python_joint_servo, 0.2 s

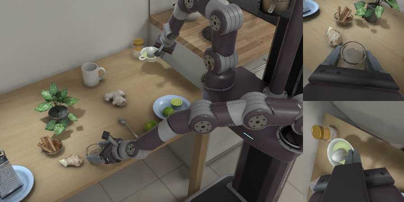R joints 94 1 72 76 -78 6 128, 6 -632 111, -13 -48 -87, -59 74 -32, 5. L joints -39 88 2 46 120 24 44, 558 -314 28, 38 -76 -52, -90 -44 -1, 73. Torso joints 685. Camera 898 534 1065, -44 -61 -65, -82 58 1
right.servo_j([1.646, 0.021, 1.249, 1.333, -1.366, 0.096, 2.230])
right.gripper.move(0.005)
left.servo_j([-0.676, 1.536, 0.041, 0.807, 2.097, 0.424, 0.760])
left.gripper.move(0.073)
torso.move(0.685)

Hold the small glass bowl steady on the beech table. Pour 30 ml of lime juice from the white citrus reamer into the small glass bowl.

right.servo_j([1.650, -0.108, 1.243, 1.478, -1.414, 0.019, 2.145])
right.gripper.move(0.000)
left.servo_j([-0.676, 1.536, 0.041, 0.808, 2.094, 0.422, 0.763])
left.gripper.move(0.070)
